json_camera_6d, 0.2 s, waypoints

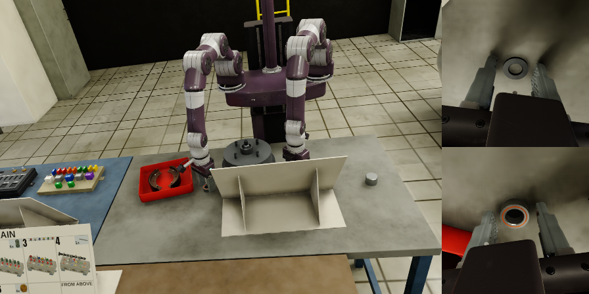R -57 156 1402, 14 82 55, 67 33 -67, 51. L 306 108 1395, 15 82 55, -67 -33 67, 46. Base. Camera 1773, -15 -82 -55
{"right": {"position": [-0.057, 0.156, 1.402], "rotation": [0.733, -0.459, 0.502, 0.666, 0.331, -0.669], "gripper": 0.051}, "left": {"position": [0.306, 0.108, 1.395], "rotation": [-0.727, 0.468, -0.503, -0.671, -0.327, 0.666], "gripper": 0.046}, "base": [0.000, 0.000, 0.000]}

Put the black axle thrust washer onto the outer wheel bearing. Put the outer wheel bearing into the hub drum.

{"right": {"position": [-0.056, 0.157, 1.404], "rotation": [0.733, -0.455, 0.505, 0.666, 0.329, -0.670], "gripper": 0.051}, "left": {"position": [0.306, 0.109, 1.397], "rotation": [-0.727, 0.466, -0.504, -0.671, -0.326, 0.666], "gripper": 0.046}, "base": [0.000, 0.000, 0.000]}
